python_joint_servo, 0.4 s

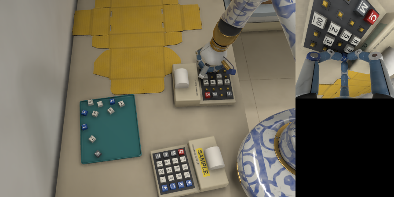R joints 57 43 -12 119 55 23 -117, 264 -359 36, 20 0 -98, 98 -1 20, 17, tips 0 -16 132, 14 8 133, -15 8 132. Torso joints 592. Base. Camera 453 251 974, 2 -48 -88, -100 4 -4
arm.servo_j([0.993, 0.746, -0.202, 2.083, 0.959, 0.394, -2.037])
arm.gripper.move(0.017)
arm.move_thumb(0.000, -0.016, 0.132)
arm.move_index(0.014, 0.008, 0.133)
arm.move_middle(-0.015, 0.008, 0.132)
torso.move(0.592)
base.move(0.000, 0.000, 0.000)

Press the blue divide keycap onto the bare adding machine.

arm.servo_j([0.993, 0.747, -0.201, 2.083, 0.960, 0.392, -2.038])
arm.gripper.move(0.018)
arm.move_thumb(0.000, -0.017, 0.132)
arm.move_index(0.015, 0.009, 0.133)
arm.move_middle(-0.016, 0.009, 0.132)
